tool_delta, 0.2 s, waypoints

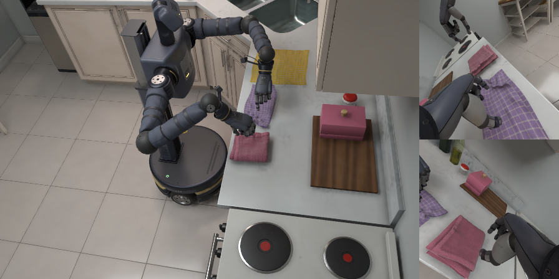R 15 1140 965, 8 100 0, 99 -8 -12, 26, tips 15 18 124, 15 75 125, 6 44 75, -10 40 66, -22 39 60. L 98 1238 1234, -1 100 -3, 23 3 97, 49, tips 15 -3 124, 15 -91 125, 7 -44 74, -10 -40 66, -21 -39 60. Base. Camera 2196, -9 77 64, 99 11 0

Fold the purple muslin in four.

R500500501500500500499t500500500i500500500m499500500r500500500l501500500 L500521504502499500501t500500500i500500500m500500500r500501498l499500500 B500500499
